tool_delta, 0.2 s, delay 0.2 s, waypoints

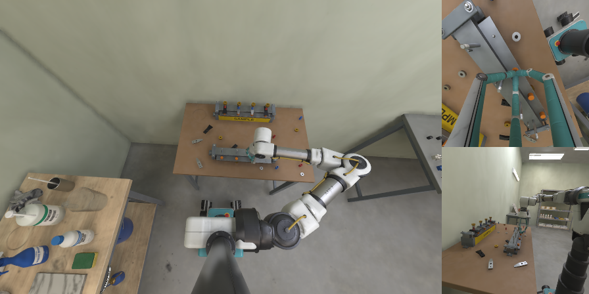R 192 966 359, 0 100 0, -90 0 -44, 0, tips 0 -5 200, 6 4 200, -6 4 201. Base. Camera 1029, 0 91 41, 100 0 0

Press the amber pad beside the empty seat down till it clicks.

R500500514500499500500t500507498i494496498m507495497 B500500500
